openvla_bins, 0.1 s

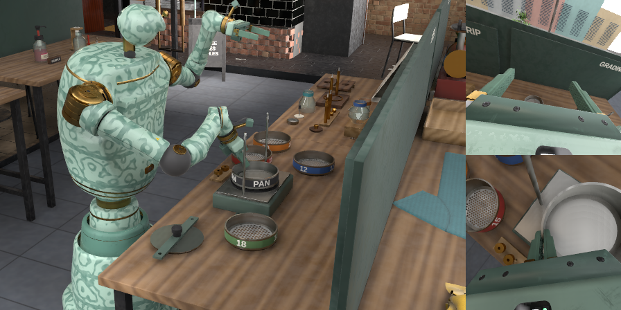R 42 28 1938, 44 71 55, 45 35 -82, 5. L 105 -449 2081, 89 33 -31, -41 30 -86, 110. Base. Camera 888, 2 -92 -39

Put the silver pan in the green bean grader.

128 128 128 128 128 128 0 128 128 128 128 128 128 255 128 128 128
